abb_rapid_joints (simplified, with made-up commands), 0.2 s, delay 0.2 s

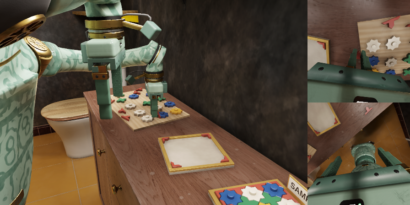R joints 136 13 -89 105 -96 110 -123, 412 3 1000, 0 0 -100, 0 -100 0, 110. L joints 67 68 -46 115 126 -128 96, 476 367 815, -2 1 -100, -19 98 1, 13. Torso joints 167. Base. Camera 515 -450 1169, -4 93 -36, 100 4 -3
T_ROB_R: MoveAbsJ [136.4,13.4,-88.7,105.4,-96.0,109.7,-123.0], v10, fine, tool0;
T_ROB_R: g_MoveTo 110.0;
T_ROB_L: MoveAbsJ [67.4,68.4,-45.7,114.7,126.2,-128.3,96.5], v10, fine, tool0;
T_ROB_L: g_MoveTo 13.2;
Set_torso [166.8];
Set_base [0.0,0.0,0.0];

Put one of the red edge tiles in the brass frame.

T_ROB_R: MoveAbsJ [136.3,13.4,-88.8,105.4,-96.0,109.6,-123.0], v10, fine, tool0;
T_ROB_L: MoveAbsJ [79.1,49.1,-54.7,100.6,124.9,-135.6,105.1], v400, fine, tool0;
T_ROB_L: g_MoveTo 0.0;
